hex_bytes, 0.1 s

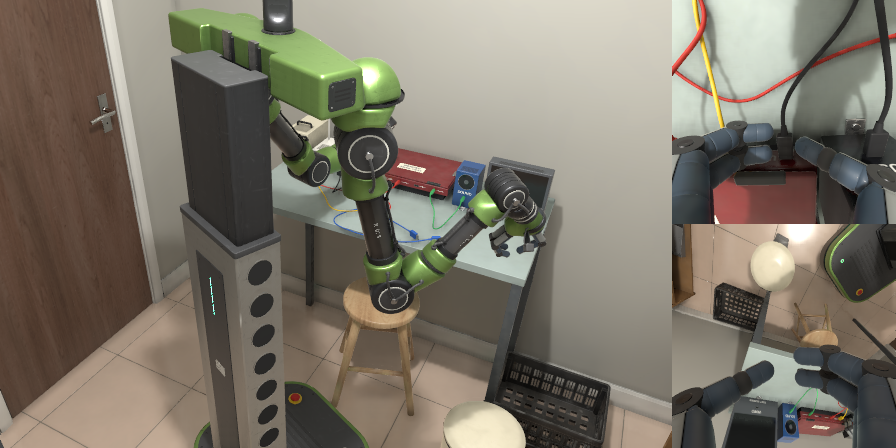R 452 805 1161, 0 95 31, -100 0 -1, 18, tips 0 -18 130, 12 17 131, -12 17 131. L 131 961 1853, 7 100 1, -80 5 60, 20, tips 0 19 129, 12 -18 131, -12 -18 130. Base. Camera 1003, 1 53 85, 100 -2 0

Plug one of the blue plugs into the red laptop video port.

800800800800800800DC180080080080080080080080080086F7317A27FB801979EB68007977CF80085B7E880085C7E7800800800
